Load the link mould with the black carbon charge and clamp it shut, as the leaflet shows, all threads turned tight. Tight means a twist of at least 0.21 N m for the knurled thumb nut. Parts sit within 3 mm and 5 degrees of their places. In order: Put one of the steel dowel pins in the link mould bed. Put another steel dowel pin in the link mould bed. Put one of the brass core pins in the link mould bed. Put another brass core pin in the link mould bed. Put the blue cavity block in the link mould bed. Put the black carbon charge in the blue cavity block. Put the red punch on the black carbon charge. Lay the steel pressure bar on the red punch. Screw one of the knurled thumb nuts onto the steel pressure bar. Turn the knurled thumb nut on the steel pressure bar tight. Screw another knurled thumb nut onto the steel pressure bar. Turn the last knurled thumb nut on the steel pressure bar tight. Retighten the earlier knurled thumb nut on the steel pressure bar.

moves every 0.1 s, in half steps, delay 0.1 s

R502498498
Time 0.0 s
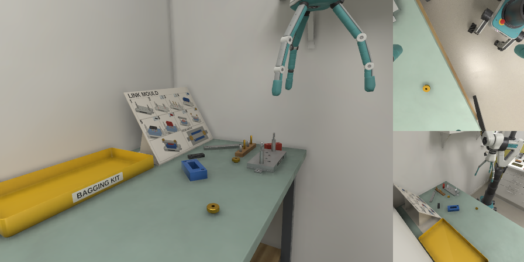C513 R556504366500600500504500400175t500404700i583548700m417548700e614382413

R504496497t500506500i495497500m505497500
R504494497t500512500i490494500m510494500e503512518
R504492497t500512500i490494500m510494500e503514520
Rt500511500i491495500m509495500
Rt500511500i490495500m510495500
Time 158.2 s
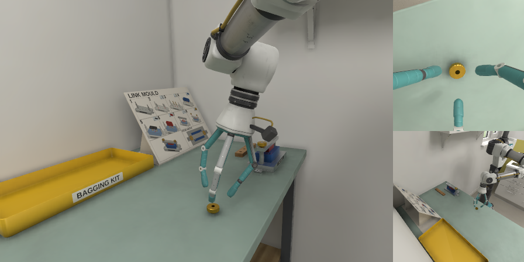C513 R509562373475597503405476481051t500468700i528516700m472516699e539462287

R478552504494498456500t500502499i497498499m502499499
R487544504496500468500t500507498i491495497m509495498
Rt500503500i497498500m503498500
R502508500t500505500i493496499m506496499
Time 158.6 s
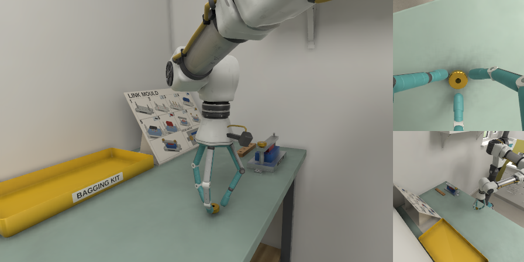C513 R507570374497600500402497480034t500476699i520511699m479512699e535466293

Rt500508498i488493496m510494497
R504498497500500500500t500509497i487492495m511494496
Ri489493496
Rm511495496
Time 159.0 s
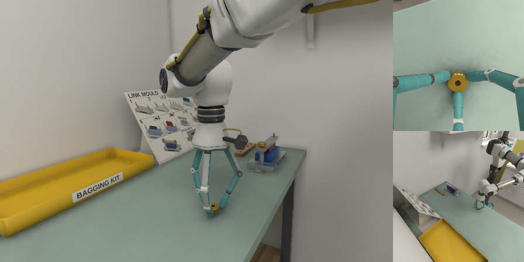C513 R507571374500600500402500480025t500480698i516510698m483509698e534467293

hold
Rt500507498
hold
hold
hold
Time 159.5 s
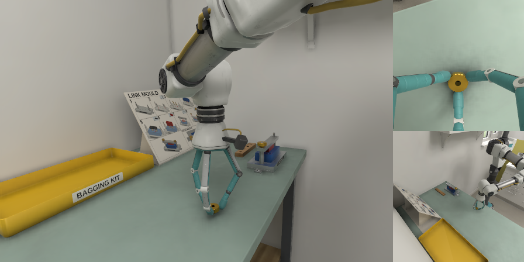C513 R507571374500600500402500480025t500480698i516510698m484509698e534467293

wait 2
R510476508
R518454523
R540436554
R564432584e453478553
R580438608t500508497i489492495m511495496e437484578
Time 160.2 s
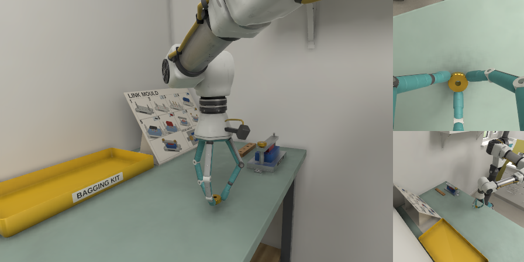C513 R510565377500600501402500480025t500480698i516510698m484509698e533465294

R588442618t500510497i487490495m514494496
R591448624t500512497i484489494m516493495
R593448624t500512496i483489493m516492494
R593448626
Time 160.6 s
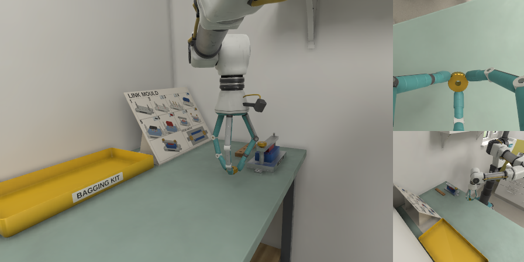C513 R523555397499600500402499480024t500481698i516509698m485510698e521463310

R593448624
R593448624
R593448624
R593448624
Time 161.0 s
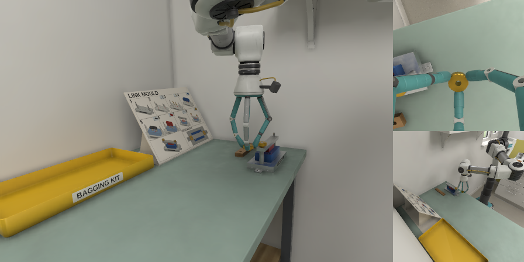C513 R539546419500600500402500480024t500481698i516509698m485510698e511464335

R593448626
R593448624
R593450624
R593460624
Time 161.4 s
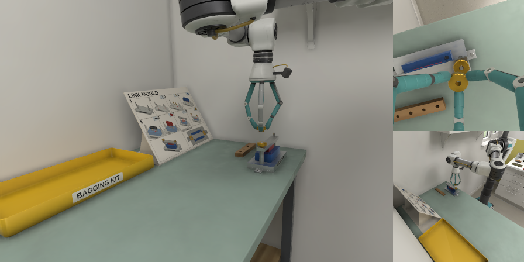C513 R554538441500600500402500480024t500481698i516509698m485510698e508463365

R592478620i482490493m515491494
R576520598
R555558569
R529570536
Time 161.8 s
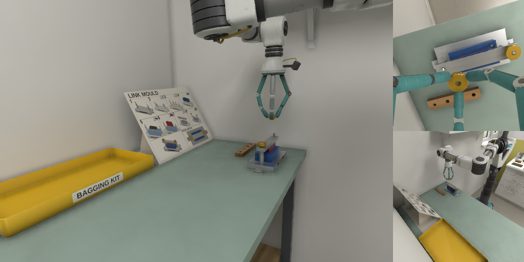C513 R571536464500600500402500480024t500481698i516509698m484509698e515462396

R513556514
R504532501
hold
R502502498t500506499i489493496m510496497
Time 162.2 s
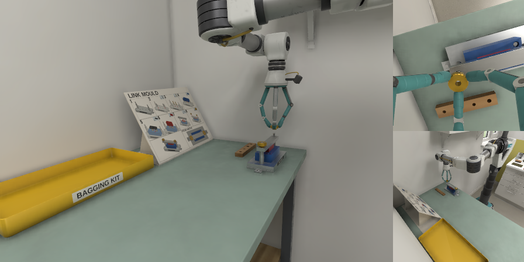C513 R573545467500600500402500480024t500481698i516510698m484509698e517462399

hold
hold
hold
hold
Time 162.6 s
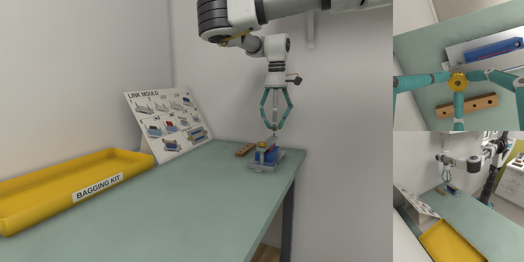C513 R573546467500600500402500480025t500480698i516509698m484509698e517462399

R500496498
hold
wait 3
R504500499
R504506499
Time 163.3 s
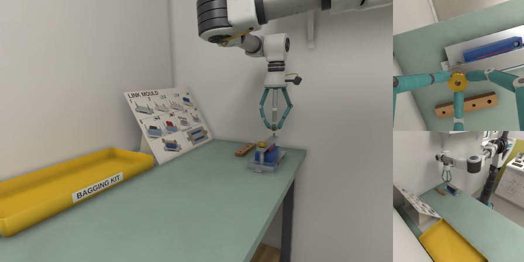C513 R572545467500600500402500480025t500480698i516509698m484509698e516462398

R504510499
R502512498
R502512498
R502512498
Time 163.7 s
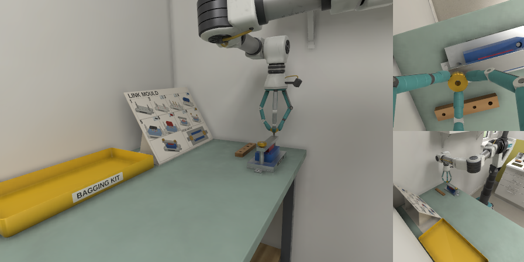C513 R573548467500600500402500480025t500480698i516509698m484509698e517462399

R502510500
R502510500
R502512498
R502510498
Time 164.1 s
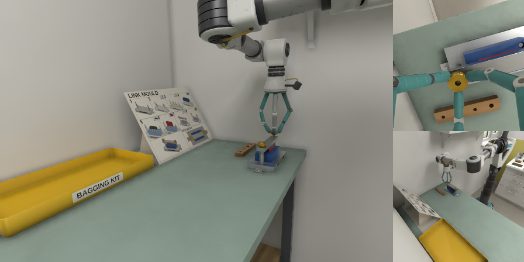C513 R573550467500600500402500480025t500480698i516509698m484509698e517462399

hold
R502498500t500509497i487492495m512494496
Rt500510497i486491495m513493496
hold
hold
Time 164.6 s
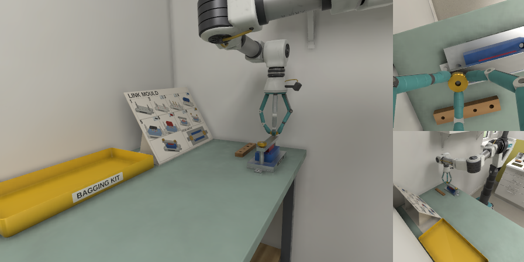C513 R573550467500600500402500480024t500481698i516509698m484509698e517462399

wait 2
R502498500500548500500t500511497i484491494m515492495
R502498500500596500500i483490493m515492494
R502498500500630500500t500508498i486493495m511493496
R504498499500640500500t500506498i489495496m508495497
